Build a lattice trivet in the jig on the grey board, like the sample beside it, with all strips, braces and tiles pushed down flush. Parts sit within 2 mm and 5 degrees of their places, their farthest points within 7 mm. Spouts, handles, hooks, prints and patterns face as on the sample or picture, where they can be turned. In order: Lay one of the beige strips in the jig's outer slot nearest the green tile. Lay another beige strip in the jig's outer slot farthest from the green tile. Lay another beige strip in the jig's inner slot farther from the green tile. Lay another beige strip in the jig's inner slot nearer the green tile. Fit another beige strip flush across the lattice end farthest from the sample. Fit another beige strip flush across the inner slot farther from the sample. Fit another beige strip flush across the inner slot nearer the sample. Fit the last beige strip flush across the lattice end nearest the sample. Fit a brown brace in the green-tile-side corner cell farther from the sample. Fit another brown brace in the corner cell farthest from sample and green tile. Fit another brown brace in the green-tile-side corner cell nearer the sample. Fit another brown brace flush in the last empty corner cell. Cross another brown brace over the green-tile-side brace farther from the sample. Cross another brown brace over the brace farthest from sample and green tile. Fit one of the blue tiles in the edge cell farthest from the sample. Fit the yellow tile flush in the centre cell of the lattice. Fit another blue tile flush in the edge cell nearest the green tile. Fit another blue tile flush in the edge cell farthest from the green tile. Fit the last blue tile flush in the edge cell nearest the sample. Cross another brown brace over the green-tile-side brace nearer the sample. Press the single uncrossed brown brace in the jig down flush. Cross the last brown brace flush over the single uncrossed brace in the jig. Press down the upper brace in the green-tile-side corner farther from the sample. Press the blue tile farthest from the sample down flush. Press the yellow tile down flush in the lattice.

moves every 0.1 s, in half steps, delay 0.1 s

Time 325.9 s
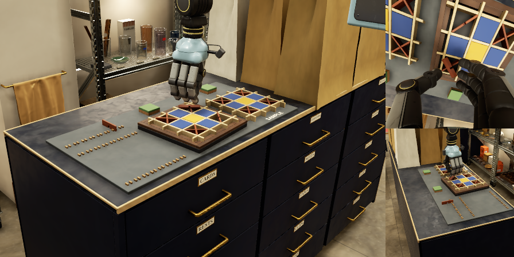C526 R502621571499600499444498417036t500470676i530528678m500529678r470528678e535446539

R502498499498566501500
R502498499498566501500
R502498499499568503500
R500500500499568503500e485500479
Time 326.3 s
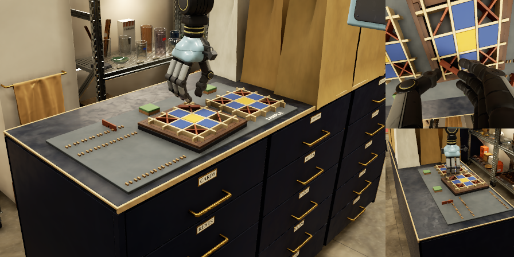C526 R502621571497600498412497452036t500470676i530528678m500529678r470528678e534446536

R500498500499566503500
R500498500499566503500
R500498500499566503500
R500498500500566500500
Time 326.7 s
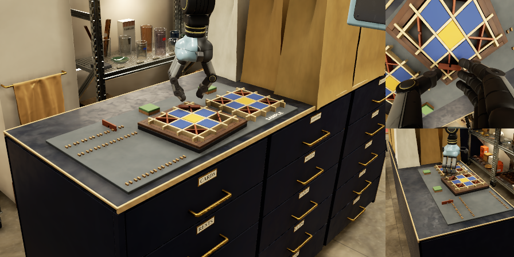C526 R502621571495600500400495498036t500470676i530528678m500529678r470528678e531446532

R502498499500566500500
R499498498501566502500
R502498499501568502500e478506466
R500498500501568502500
